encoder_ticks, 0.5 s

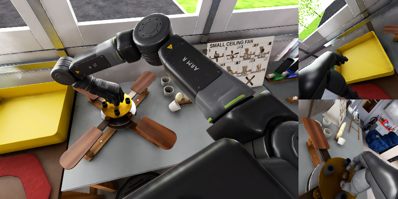R joints 96 0 -116 68 -74 110 0, 442 -68 171, -4 -8 -100, -43 -90 9, 19, tips 16 23 124, 15 70 125, 6 43 74, -10 40 64, -22 40 58. L joints 120 77 -107 116 77 -69 42, 447 352 324, 0 0 -100, -100 0 0, 96, tips 15 12 123, 21 -106 124, 4 -106 125, -13 -107 122, -28 -104 102. Torso joints 355. Base. Head -28 52. Camera 62 -32 640, 54 -29 -79, -47 -88 1
3146,2045,731,2827,1206,3304,2044,19,16,23,124,15,70,125,6,43,74,-10,40,64,-22,40,58,3410,2922,833,3369,2926,1260,2525,96,15,12,123,21,-106,124,4,-106,125,-13,-107,122,-28,-104,102,355,0,0,2048,1730,2640

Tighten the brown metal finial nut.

3250,2138,667,3238,824,3094,1649,19,16,23,124,16,70,125,6,44,74,-10,41,66,-21,40,60,3410,2921,833,3369,2926,1261,2526,96,15,12,123,21,-106,124,4,-106,125,-13,-107,122,-28,-104,102,355,0,0,2048,1731,2639
